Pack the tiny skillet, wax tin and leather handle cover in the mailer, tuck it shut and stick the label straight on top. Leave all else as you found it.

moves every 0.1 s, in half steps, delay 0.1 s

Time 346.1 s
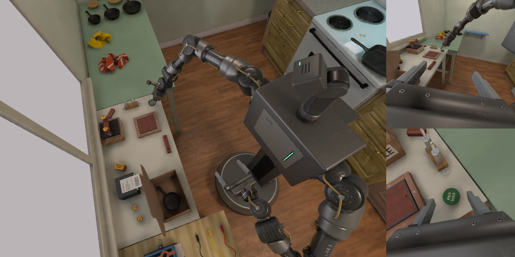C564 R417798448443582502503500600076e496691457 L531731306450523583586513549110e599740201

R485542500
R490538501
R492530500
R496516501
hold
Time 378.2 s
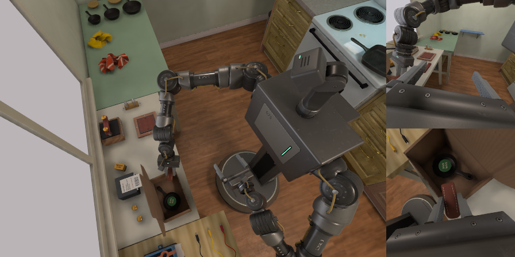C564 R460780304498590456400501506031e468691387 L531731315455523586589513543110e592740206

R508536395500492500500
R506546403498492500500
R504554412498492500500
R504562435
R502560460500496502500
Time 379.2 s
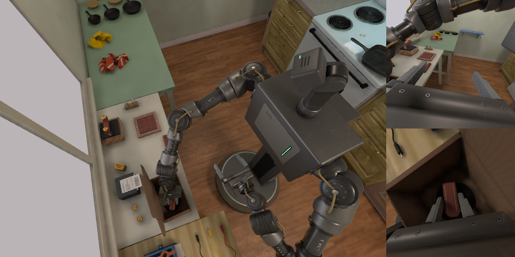C564 R461802275502590456400501496044e479707355 L531731315455523586589513543110e592740206

hold
hold
hold
R500496502 L500496500
R500484502e498478500 L500484500e500484500
R500466500e498462500 L500466500e500466500
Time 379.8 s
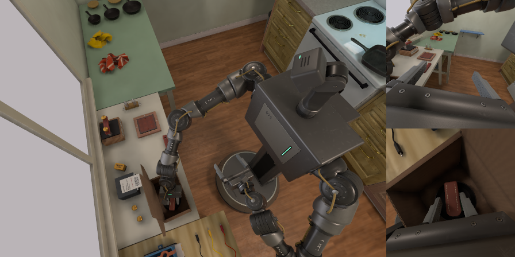C564 R461801275502590457400501496044e478706356 L531729315455523586589513543110e592739206

R500450498e498452500 L500452502e498454499
R500444502e495448503 L502446501e491450498
R498450500e497452503 L500452502e496454499
R498458500e499458502 L500456500e500458500
R502464500e500462500 L500460500e502460501
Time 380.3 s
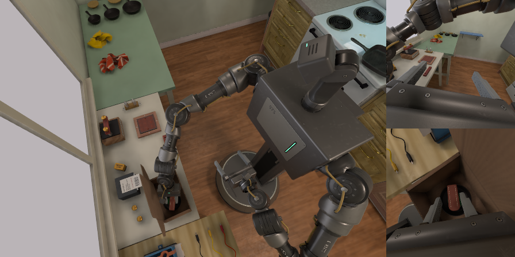C564 R461789275502590456400500497044e478695356 L531718315455523586589513543110e590729205

R502462500e500460500 L500462500e504460501
R502472500e503468497 L500474500e511468503
R500488500e503484497 L500488500e509484504
hold
L500500500
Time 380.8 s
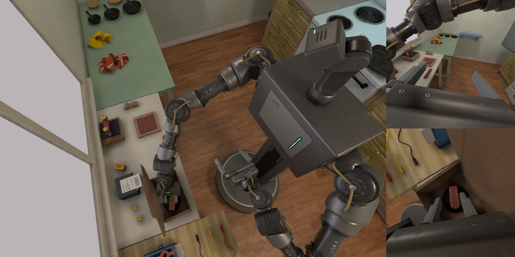C564 R461782275502590456400500497044e479687355 L531711315455523586589513543110e592720206

hold
hold
L500500500
L491502496498498500500
L466506486496492501500
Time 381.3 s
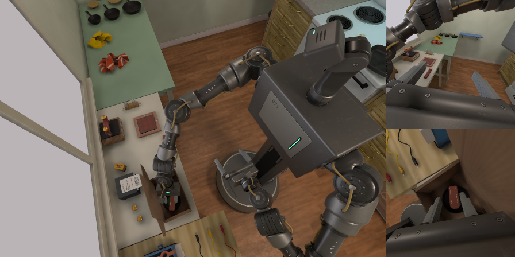C564 R461782275502590456400501497044e479687355 L531711315455523586589513543110e592720206

L431510470493484504500e486506512
L398516449489474505500e482510519
L373520429484466502500e473512523
L357522408484460500500e466512527
L347524386483456498500e462514530
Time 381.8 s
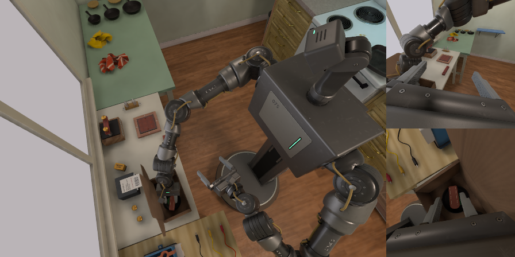C564 R461782275502590456400501497044e479687355 L503716300435531569576521562110e586722211

L346530366482452494500e459514535
L357536351482450488500e457514540
L376548346487450481500e456514544
L402560350492454475500e458512546
L429570359495458470500e460512545
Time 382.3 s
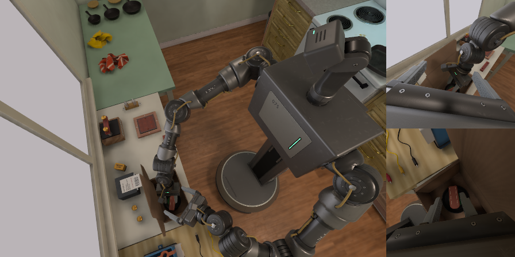C564 R461783275502590456400501497044e479687355 L470725267419545537550523583110e577725219

L455580381498466468500e462510545
L476588407502472467500e464508544
L493588432504480466500e469506541
L505584455507486469500e473506538
L513572476508492473500e477504533
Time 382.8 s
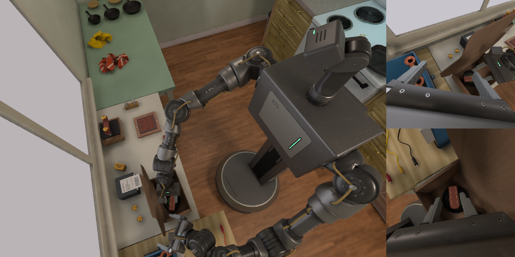C564 R461782275502590456400501497044e479687355 L461747241428567519534510593110e568727230

L514560490507494478500e482502527
L512542499506496484500e486500520
L509526502504498491500e492500510
L504510501501500496500e495500503
L502502500
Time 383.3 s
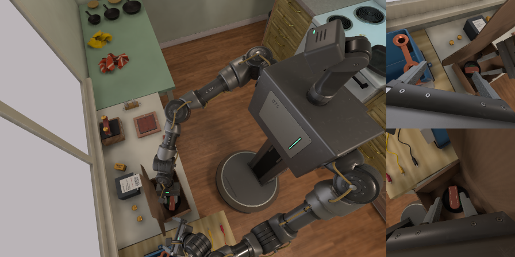C564 R461783275502590456400501497044e479687355 L464759239439576520531500595110e564728236

hold
hold
R494486518496504501500
R487470538494508501500
R478454559492512502500
R475444572492516502500
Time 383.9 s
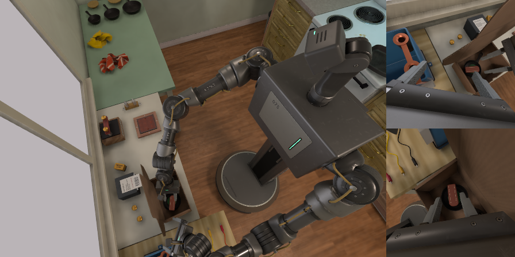C564 R460780278500589455400500499044e476685362 L464759239439576520532500595110e564728236

R471442580490518502500
R471440580490518501500
R467442581490518501500
R462444578490518501525
R456450579490518502500
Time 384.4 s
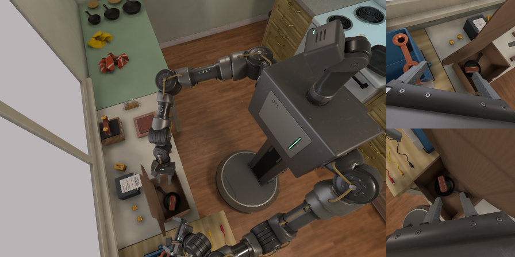C564 R453765299491585448401498515044e468677390 L464759239439576520532500595110e564728236

R450456579490518502500
R440466573490520501500
R430480565490520501500
R433498544490518502500
R442512523490516502500e506514517
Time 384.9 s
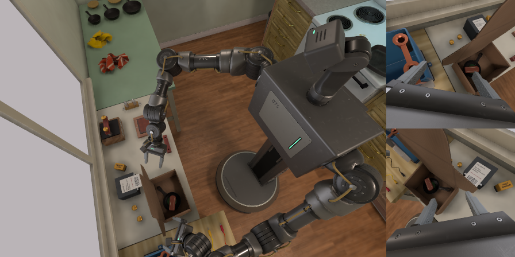C564 R438754319480580443405499532069e470673412 L464759239439576520532500595110e564728236

R460520504494512501500e500512494
R478522493496506501500
R489514490
R497506495500502500500
hold
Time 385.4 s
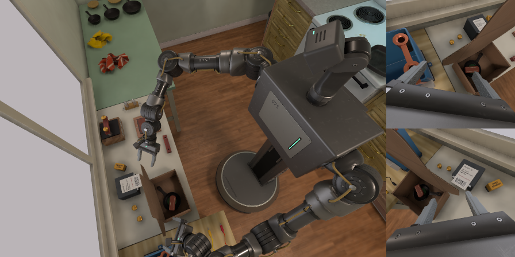C564 R429759320474576441409500541069e471676412 L464759239439577520532500595110e564728236

hold
hold
hold
Re506520507
Re515544517
Re516550514
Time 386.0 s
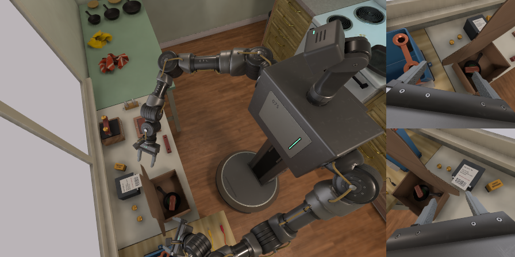C564 R429759320473577441409500541069e472681413 L464759239439576520532500595110e564728236

Re517550510
Re518550508
Re520552505
Re519550501
Re522552498
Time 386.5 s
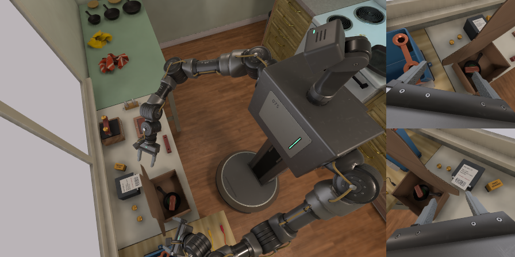C564 R429759320473576441409500541069e476694415 L464759239439577520532500595110e564728236

Re521550495
Re523548492
Re524550488 L500500500
Re525550483
Re526550479
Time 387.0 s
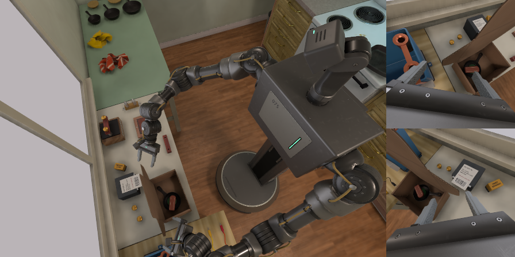C564 R429759320473576441409500541069e482707412 L464759239439576520532500595110e564728236

Re527546477
Re528546472
Re527544468
Re528542464
Re527540460
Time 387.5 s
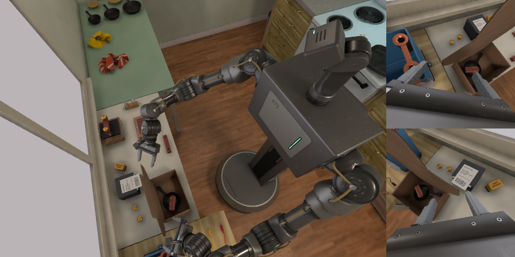C564 R429759320474576441409500541069e488717406 L464759239439577520532500595110e564728236

Re528536458
Re527534454
Re526528450
Re522522457
R500500500
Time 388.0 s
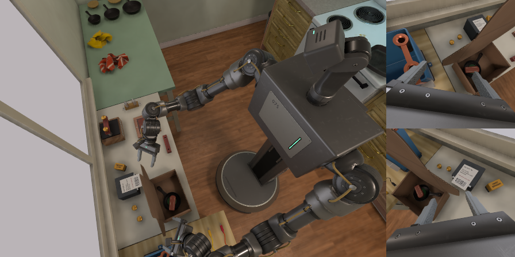C564 R429759320474576441409500541069e495726394 L464759239439576520532500595110e564728236

hold
hold
R500502498 L498502500500500500460
R495514487 L486514503500500500460
R490530476e496496499 L473530509500500500461
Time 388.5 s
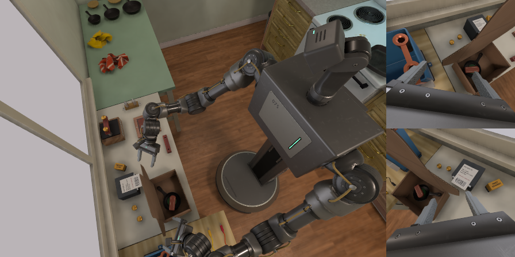C564 R429759320473576441409500541069e496727391 L464759239439577520532500595108e564728236

R483542467e494494493 L462542512500502500500
R479546466500502500483 L460546512500502498473e480480495
R484542469 L464540511e480474486
R490530478500502500477 L475530506500498500488e485480489
R500516492500508502500 L493516504500492502500
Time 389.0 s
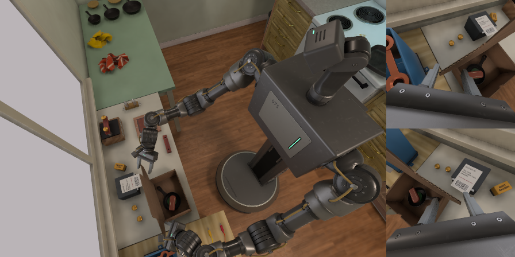C564 R424770312474577442409500542046e495726387 L454770242440577521533500595046e559723235

R509502504500516502495 L512506505500486500495
R517500510500520500500 L520500507500480500500
R520498507498524500493 L519498512500478500494
R522500507498528500500 L520498514500474500500
R528500503500530500493 L519498520500470502493
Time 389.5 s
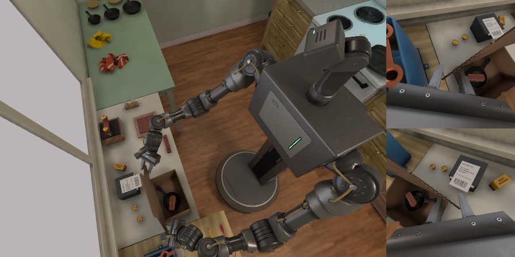C564 R427771313464577447417500556034e503733389 L457771243438577511517500598033e566731238

R532498498500532500500 L521498526500468502500
R533498494500534500493 L518498530500466500494
R532498490498536500500e544528495 L514498531500464500500
R533500485498536500494 L511498534500464500494
R532500481500534500500 L506498533500466500500
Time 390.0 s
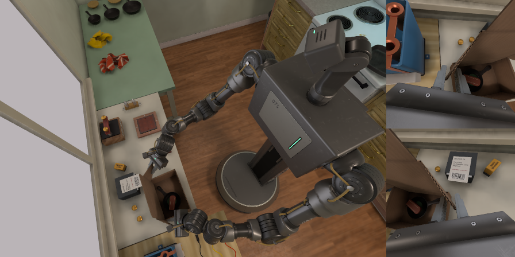C564 R434771313451577459435500576021e512740389 L461771249437577494490500600022e571736243

R526500479500532500500 L502498532500468500497
R518498481500528500500 L499498527498472500500
R514500482500524500500 L498498523498474500500
R510500483500522500500 L495498520500478500500
R509500485500520500497 L494500518500482500500
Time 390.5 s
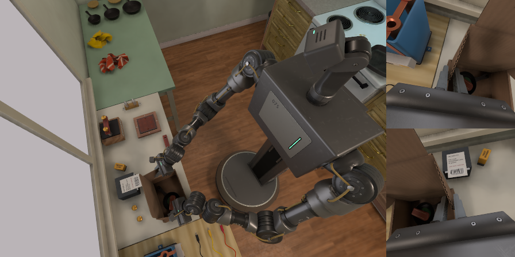C564 R440771308442577473458500591015e512739389 L462771256441577476463501593013e568735245

R506500490 L497500511500490500500
L499500504500496500500
hold
R500498500500500500487 L500498500500500500487
hold
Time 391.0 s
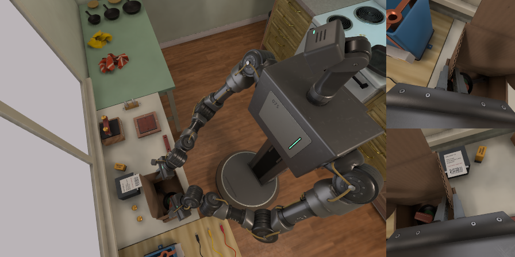C564 R441771306440577478467500594006e509737387 L461771258443577472455500590013e565733246

hold
hold
R502500500499500502500 L502500500499500502500
R506502500496500509500 L504504501496500509500e509500487
R511506501492500517500 L509508504492500517500
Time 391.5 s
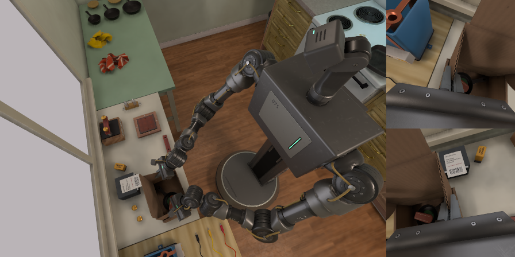C564 R441771306439576478467500594002e508737389 L462771258442576471456500590002e566733245

R514510505489500523500e472480542 L514510507489500521500
R516514504488500526500 L514514507488500526500
R518518506487498530500 L517518508487500530500
R516522506486498534500 L517522508486500533500
R517524508486498534500 L516524506484502533500
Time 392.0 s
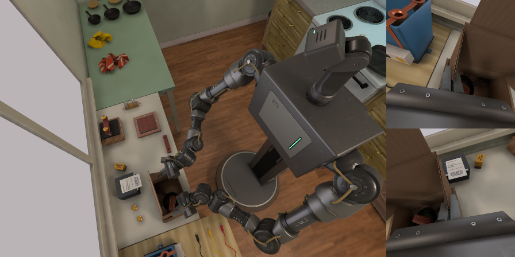C564 R444774307425559472467502594002e502732396 L465774260428560465455498589002e566730236

R515524509486498534500 L516524506484502533500e495512530
R514524507488498532500 L514524505485502531500
R512522505490498527500 L514520505486502526500
R510518506493498522500 L509518504489502521500
R507516504494498518500 L507514502492502517500
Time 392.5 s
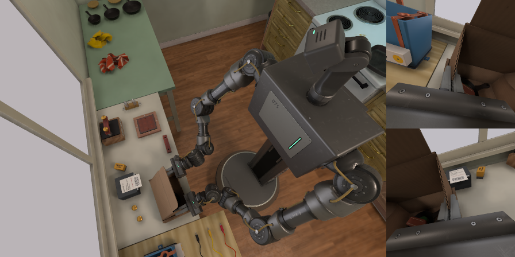C564 R447780309411530465464502593002e506735391 L468780261413531461458498591002e565732243

R505510503497500511500 L505510503495500512500
L502504501497500505500
R502502500500502500500
hold
R502502500500500500500 L502500501
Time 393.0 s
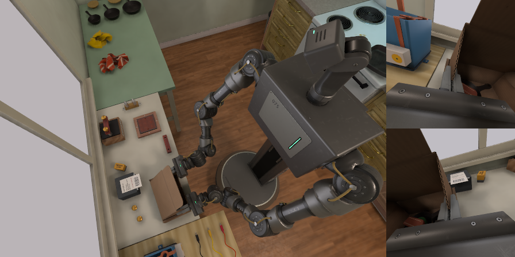C564 R448782310409520463463502593002e510738389 L469782261411521461460499591002e566735248

hold
hold
L500500502500500500511
hold
hold
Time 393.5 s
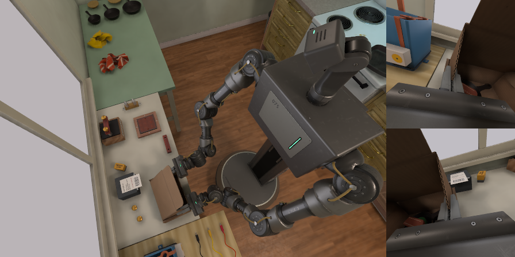C564 R448782310409520463463502593002e510738389 L469782261410521461459499591009e566735249

hold
L504498501
L523498509
L543498516
L557494521500502498500
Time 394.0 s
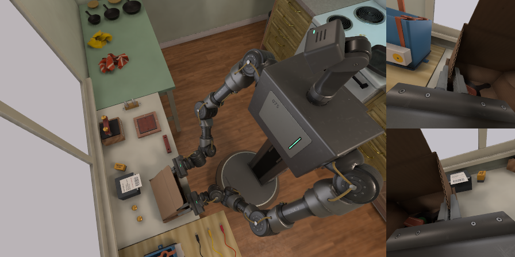C564 R448782310409520463463502593002e510738389 L471782262411521460459499591013e567735248

L560492516499506496500
L550486495498518492500e536494431
L539480474498528490500
L529472460495534489500
L529472460495536487540
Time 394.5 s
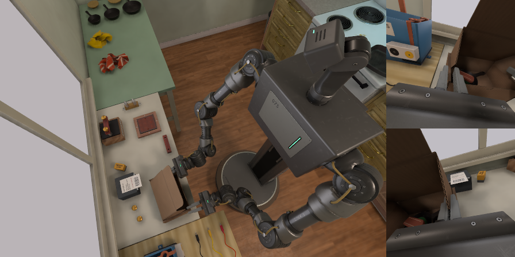C564 R448782310409520463463502593002e510738389 L484779263408525471470502595013e575734234

L524470465494538485540
L513464470496538484540
L493454479497538486540
L476446486497538486540
L466440490494538485539
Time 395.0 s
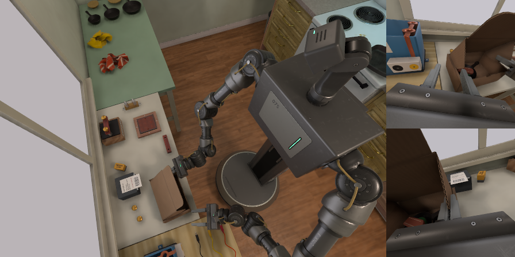C564 R448782309409520463463502593002e510738389 L488770254407536500503508600053e580713206

L462436489494538483500e472380447
L460436489494538483500e469382460
L460436489496538484500e470390472
L462438489496536484500
L464436489496536483500
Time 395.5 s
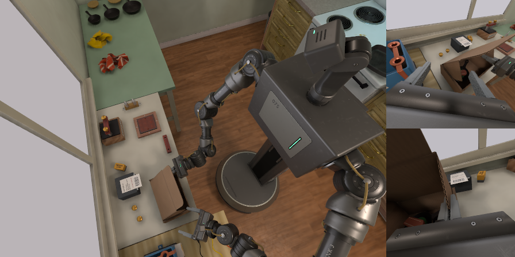C564 R448782309409520463463502593002e510738389 L479754252417548528537510592092e573685194

L463436491494536483500
L464442497494536485500
L463460526494534485500
L461480559496532484500
L460500585497530486500
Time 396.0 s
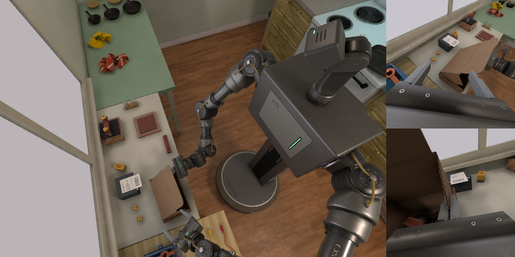C564 R448782309409520463463502593002e510738389 L470739252437560549566508575092e563665195

L467514589495526489500
L489532571497518495500
L509548543499510496500
L521558519e491530513
L523558511501500498500
